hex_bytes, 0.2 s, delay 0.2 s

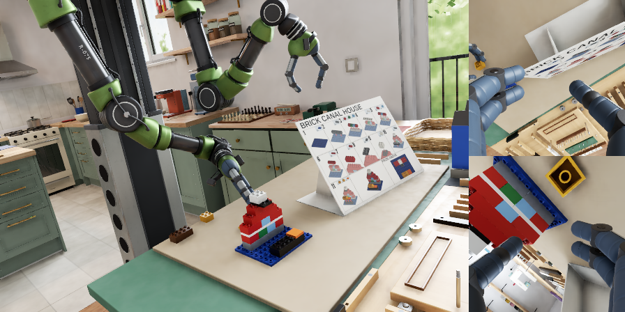R -17 371 921, 41 67 -62, 13 63 77, 49, tips 0 -34 145, 12 33 147, -12 33 147. L 208 92 1039, 0 100 0, 100 0 4, 46, tips 0 32 146, 12 -30 146, -12 -31 147. Base. Camera 467, -4 25 97, 99 17 0

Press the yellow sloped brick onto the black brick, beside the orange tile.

7FC80381F7C8858B469A8800800800800800800800800800800800800800800800A39800800800800800800800800800800800800
